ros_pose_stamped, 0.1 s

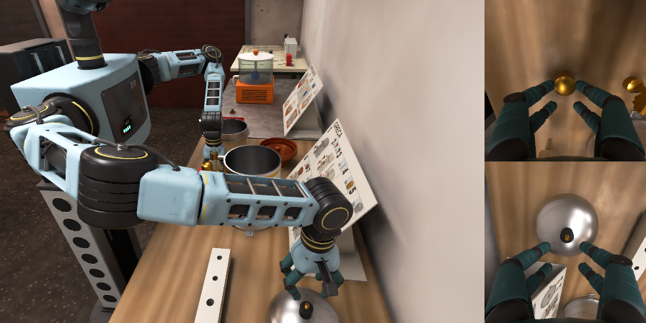R 589 -315 120, 1 0 -100, -99 -16 -1, 41, tips 19 -29 131, 19 28 131, -19 29 131, -19 -29 131. L 304 177 33, 0 0 -100, 100 0 0, 27, tips 19 21 131, 19 -22 131, -19 -21 131, -19 21 131. Base. Camera 492 -646 634, -9 83 -55, 100 10 -2
right_pose: {position: {x: 0.5891, y: -0.3150, z: 0.1205}, orientation: {x: -0.763, y: 0.646, z: -0.003, w: 0.003}}
right_gripper: {position: 0.0408}
right_thumb: {thumb_x: 0.0186, thumb_y: -0.0286, thumb_z: 0.1312}
right_index: {index_x: 0.0186, index_y: 0.0284, index_z: 0.1313}
right_middle: {middle_x: -0.0186, middle_y: 0.0285, middle_z: 0.1312}
right_ring: {ring_x: -0.0186, ring_y: -0.0286, ring_z: 0.1310}
left_pose: {position: {x: 0.3038, y: 0.1768, z: 0.0329}, orientation: {x: -0.708, y: -0.706, z: 0.000, w: 0.001}}
left_gripper: {position: 0.0272}
left_thumb: {thumb_x: 0.0186, thumb_y: 0.0211, thumb_z: 0.1315}
left_index: {index_x: 0.0186, index_y: -0.0222, index_z: 0.1315}
left_middle: {middle_x: -0.0186, middle_y: -0.0209, middle_z: 0.1312}
left_ring: {ring_x: -0.0186, ring_y: 0.0210, ring_z: 0.1311}
base: {forward: 0.0000, left: 0.0000, turn_left: 0.000}

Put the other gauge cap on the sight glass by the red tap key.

right_pose: {position: {x: 0.5890, y: -0.3148, z: 0.1203}, orientation: {x: -0.763, y: 0.646, z: -0.003, w: 0.003}}
right_gripper: {position: 0.0407}
right_thumb: {thumb_x: 0.0186, thumb_y: -0.0287, thumb_z: 0.1312}
right_index: {index_x: 0.0186, index_y: 0.0287, index_z: 0.1313}
right_middle: {middle_x: -0.0186, middle_y: 0.0290, middle_z: 0.1311}
right_ring: {ring_x: -0.0186, ring_y: -0.0288, ring_z: 0.1310}
left_gripper: {position: 0.0115}
left_thumb: {thumb_x: 0.0186, thumb_y: 0.0129, thumb_z: 0.1280}
left_index: {index_x: 0.0186, index_y: -0.0094, index_z: 0.1260}
left_middle: {middle_x: -0.0186, middle_y: -0.0096, middle_z: 0.1262}
left_ring: {ring_x: -0.0186, ring_y: 0.0097, ring_z: 0.1261}
